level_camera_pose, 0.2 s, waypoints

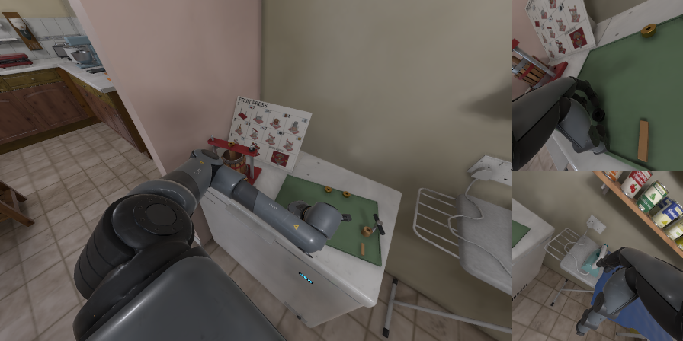R 586 228 -47, 0 100 0, 67 0 75, 96, tips 17 -13 122, 29 106 123, 6 107 125, -18 107 121. L 163 586 339, 1 100 0, 28 0 -96, 20, tips 18 -21 108, 26 -72 109, 6 -43 74, -13 -40 67. Base. Head 42 43. Camera 592, 0 69 73, 100 0 0
R646557238500600500567500575096t500500500i500500500m500500500r500500500 L541646335501600500528500404020t500500500i500500500m500500500r500500500 B500500500 E500500

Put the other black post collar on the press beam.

L541646335501600500528500404013t500495500i500505500
